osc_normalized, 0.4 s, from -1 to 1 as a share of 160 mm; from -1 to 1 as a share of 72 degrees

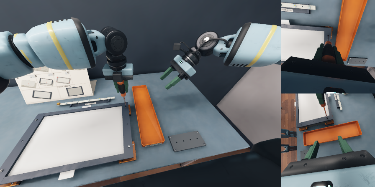R 515 -195 215, 1 64 -77, 100 0 1, 62. L 519 12 195, 0 0 -100, -16 -99 0, 29. Base. Head -10 45. Camera 181 -14 493, 70 -13 -70, -18 -98 0

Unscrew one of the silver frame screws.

[0.000, 0.000, 0.000, 0.000, 0.000, 0.000, -0.14, 0.008, -0.011, 0.001, -0.003, 0.000, 0.712, 1.00, 0.000, 0.000, 0.000, 0.000, 0.000]
